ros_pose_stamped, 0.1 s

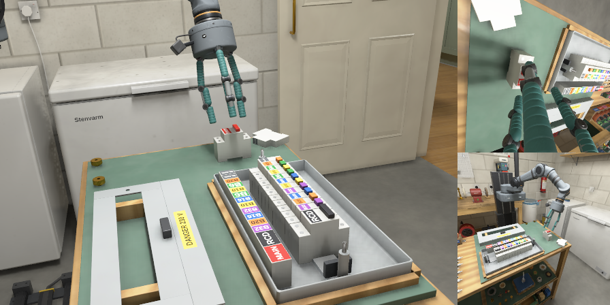R 660 114 119, 6 -42 -91, 85 -46 27, 66. Base. Camera 436 -789 428, 22 89 -40, 97 -26 -5
pose: {position: {x: 0.6601, y: 0.1140, z: 0.1188}, orientation: {x: 0.850, y: 0.480, z: -0.077, w: 0.204}}
gripper: {position: 0.0660}
base: {forward: 0.0000, left: 0.0000, turn_left: 0.000}

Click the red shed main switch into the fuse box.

pose: {position: {x: 0.6639, y: 0.1025, z: 0.0978}, orientation: {x: 0.848, y: 0.483, z: -0.076, w: 0.204}}
